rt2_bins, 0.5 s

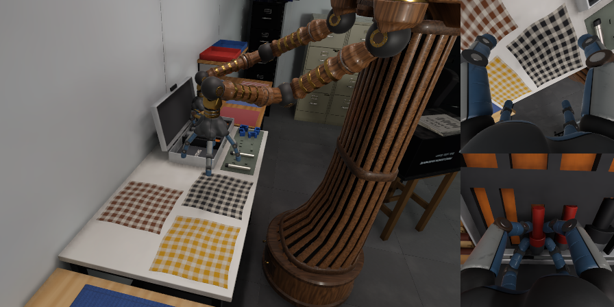R 746 -330 879, 0 0 -100, 81 58 0, 38, tips 0 -24 178, 24 3 178, 2 33 177, -34 -2 178. L 644 263 1030, 0 0 -100, 0 -100 0, 195, tips 0 110 179, 110 0 179, 0 -110 179, -110 0 179. Base. Camera 577 1213 1640, -1 -85 -53, -100 -3 6

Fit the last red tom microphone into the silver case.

0 128 128 128 128 128 128 189 128 118 129 138 130 129 130 136 129 120 127 129 128 128 128 128 128 128 0 128 128 128 128 128 128 128 128 128 128 128 128 128 128 128
